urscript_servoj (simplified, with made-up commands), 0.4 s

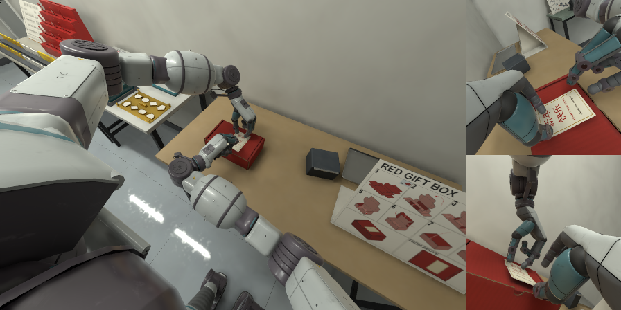R joints 43 -11 -84 84 -61 -108 84, 529 286 120, 70 -27 -66, 62 -23 75, 21, tips 21 28 153, 22 86 155, 9 53 91. L joints 88 55 -97 82 124 -64 -75, 641 301 97, -17 1 -99, 1 100 1, 13, tips 22 -35 153, 23 -82 155, 9 -54 93. Torso joints 534. Base. Camera 132 37 720, 49 30 -82, 52 -85 0
right: servoj([0.7423, -0.1869, -1.4624, 1.4606, -1.0633, -1.8807, 1.4599])
right: rq_move(210)
right: set_thumb([0.021, 0.028, 0.153])
right: set_index([0.022, 0.086, 0.155])
right: set_middle([0.009, 0.053, 0.091])
left: servoj([1.5418, 0.9531, -1.6929, 1.4237, 2.1663, -1.1143, -1.3174])
left: rq_move(227)
left: set_thumb([0.022, -0.035, 0.153])
left: set_index([0.023, -0.082, 0.155])
left: set_middle([0.009, -0.054, 0.093])
set_torso([0.534])
set_base([0.000, 0.000, 0.0000])

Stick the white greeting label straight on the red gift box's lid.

right: servoj([0.7409, -0.1369, -1.4631, 1.5517, -1.0720, -1.9042, 1.4203])
right: rq_move(208)
right: set_thumb([0.021, 0.029, 0.153])
right: set_index([0.022, 0.087, 0.155])
right: set_middle([0.009, 0.054, 0.092])
left: servoj([1.5317, 0.9638, -1.6939, 1.4411, 2.1605, -1.1005, -1.3177])
left: rq_move(217)
left: set_thumb([0.020, -0.032, 0.154])
left: set_index([0.022, -0.085, 0.155])
left: set_middle([0.009, -0.054, 0.092])
set_base([0.000, 0.000, -0.0002])
